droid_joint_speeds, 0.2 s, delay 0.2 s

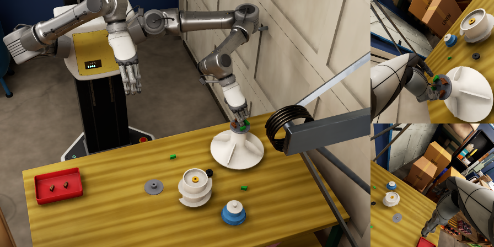R joints 118 39 -58 67 -100 102 -127, 615 11 527, 0 0 -100, 100 0 0, 104, tips 9 -10 133, 25 112 135, 7 113 135, -11 113 131. L joints 51 88 -49 131 52 -78 56, 583 421 195, 0 30 -95, -100 -1 0, 29, tips 13 -19 134, 17 -82 135, 7 -47 80, -11 -43 71. Torso joints 629. Base. Camera 1824 -238 1544, -67 24 -70, 33 95 1

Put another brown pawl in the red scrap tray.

[0.00, 0.00, 0.00, 0.00, 0.00, 0.00, 0.00, 0.00, 0.000, 0.000, 0.000, 0.000, 0.000, 0.000, 0.000, 0.000, 0.000, 0.000, 0.000, 0.000, 0.16, -0.28, -0.23, 0.03, -0.31, -0.57, 0.01, 0.72, 0.000, 0.000, 0.000, 0.000, 0.000, 0.000, 0.000, 0.000, 0.000, 0.000, 0.000, 0.000, 0.000, 0.000, 0.000, 0.00]
